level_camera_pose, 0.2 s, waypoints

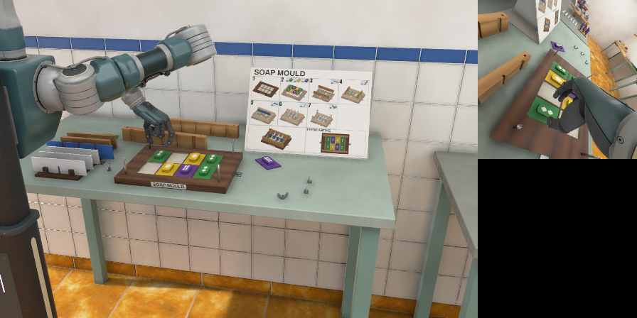R -268 592 1444, 0 100 0, 97 0 -25, 43, tips 15 18 124, 23 76 126, 6 76 125, -10 40 66, -21 39 60. Base. Camera 669, 0 42 91, 100 1 0
R433648611500600500597500475043t500500500i500500500m500500500r500500500l500500500 B500500500

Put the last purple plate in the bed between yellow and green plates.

R433648611501600500597499475043t500501500l501500499 B489482502
